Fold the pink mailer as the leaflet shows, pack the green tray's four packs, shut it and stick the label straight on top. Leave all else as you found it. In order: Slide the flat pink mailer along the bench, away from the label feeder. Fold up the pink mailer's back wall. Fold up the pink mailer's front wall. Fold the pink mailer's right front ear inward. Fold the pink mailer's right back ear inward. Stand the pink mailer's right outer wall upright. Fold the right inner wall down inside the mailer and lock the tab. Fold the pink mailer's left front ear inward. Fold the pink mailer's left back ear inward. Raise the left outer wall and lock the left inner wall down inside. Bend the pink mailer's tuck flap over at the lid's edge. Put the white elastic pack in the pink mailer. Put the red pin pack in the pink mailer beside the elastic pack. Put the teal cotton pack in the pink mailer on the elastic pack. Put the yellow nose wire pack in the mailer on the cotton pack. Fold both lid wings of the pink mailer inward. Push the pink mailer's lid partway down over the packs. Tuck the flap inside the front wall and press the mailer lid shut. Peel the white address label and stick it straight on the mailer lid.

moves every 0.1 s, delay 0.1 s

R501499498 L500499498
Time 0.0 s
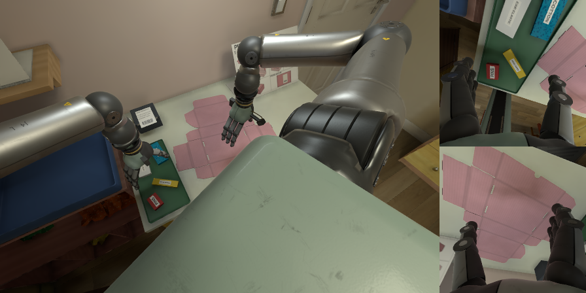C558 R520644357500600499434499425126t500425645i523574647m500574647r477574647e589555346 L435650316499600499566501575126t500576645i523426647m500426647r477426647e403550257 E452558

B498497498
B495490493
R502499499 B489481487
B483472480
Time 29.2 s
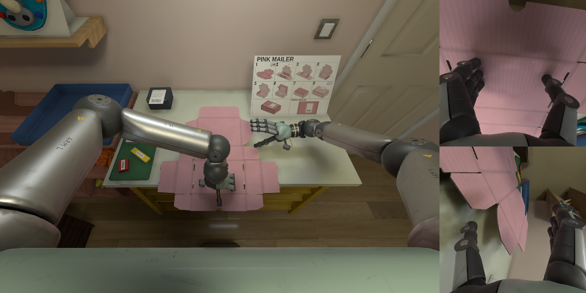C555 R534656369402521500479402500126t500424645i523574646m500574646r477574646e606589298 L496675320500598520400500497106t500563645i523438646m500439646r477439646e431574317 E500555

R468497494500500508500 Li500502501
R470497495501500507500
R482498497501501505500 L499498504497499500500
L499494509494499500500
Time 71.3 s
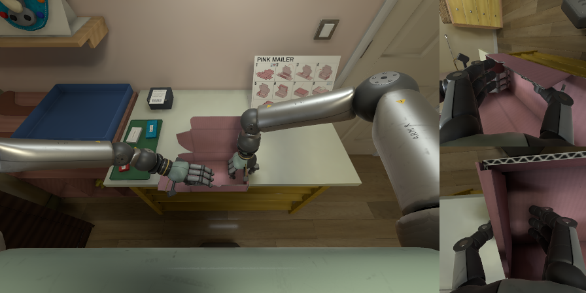C555 R523675334501600500400501496055t500463645i523536647m500536647r477536647e582560319 L484661317582556491444583506061t500541645i523462646m500462647r477462646e376571289 E500555

L468491527497486502500
L461483519498486503500e477483474
Rm500507502 L462482513503492503500t500500499e480481476
Ri500508502m500506502 L468485516513503503500
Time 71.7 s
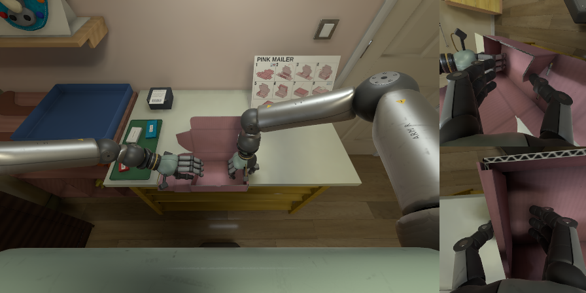C555 R523674334501600500400501496056t500463645i523537647m500537647r477536647e582560319 L471656326581559505441581494059t500539645i523462646m500462647r477462646e368564280 E500555

L474489520519512504500
Ri500508502 L477493521521515505500t500501500
Rr500508501 L478497522520517504500
L478503521518519503500
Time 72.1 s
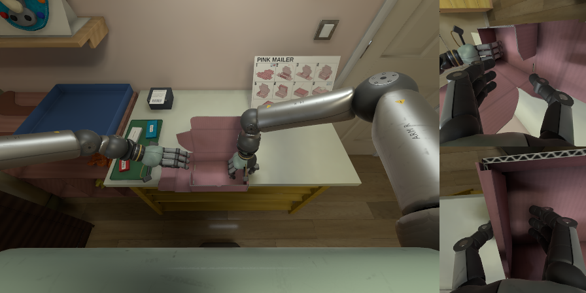C555 R523675334501600500400501496055t500463645i523536647m500536647r477536647e582561319 L459652334578562508439574526059t500539645i523462646m500462647r477462646e367560279 E500555

L482507524516521502500
Ri500508502 L489512526513521502500
Rm500506501 L498514528511520502500
Ri500508502 L508515529510518501500
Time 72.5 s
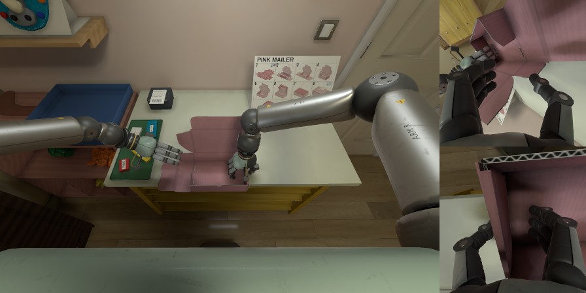C555 R523675334501600500400501496055t500463645i523536647m500536647r477536647e582561319 L452656345578563498451563560060t500539645i523462646m500462647r477462646e376560291 E500555

Rr500507501 L517515519507512501500
L524515503503505501500
L520512490498496500500
L510505484493485499500
